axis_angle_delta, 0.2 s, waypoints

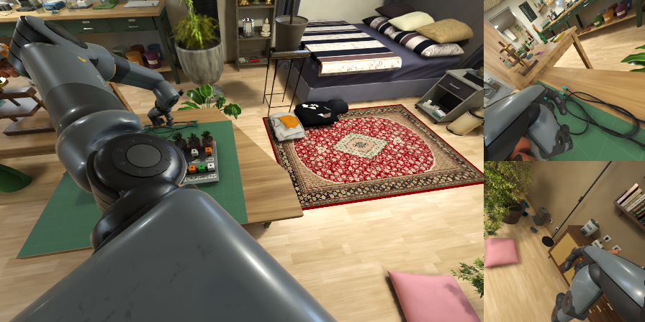R 391 -338 298, -1 0 -100, -20 -98 0, 28, tips 17 16 108, 27 77 109, 6 44 75, -13 40 67. L 293 747 74, 1 1 -100, 42 -91 0, 7, tips 17 -30 108, 25 -63 109, 6 -44 75, -13 -40 67. Base. Head 43 54. Camera 103 50 622, 42 40 -81, 68 -73 0

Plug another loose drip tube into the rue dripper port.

right position: 0.0 0.0 0.0; gripper: 2.8; thumb: 0.0 0.0 0.0; index: 0.0 0.0 0.0; middle: 0.0 0.0 0.0; ring: 0.0 0.0 0.0
left position: -0.7 -0.6 -3.2; gripper: 0.7; thumb: 0.0 0.0 0.0; index: 0.0 0.0 0.0; middle: 0.0 0.0 0.0; ring: 0.0 0.0 0.0
base: 0.0 0.0 0.0
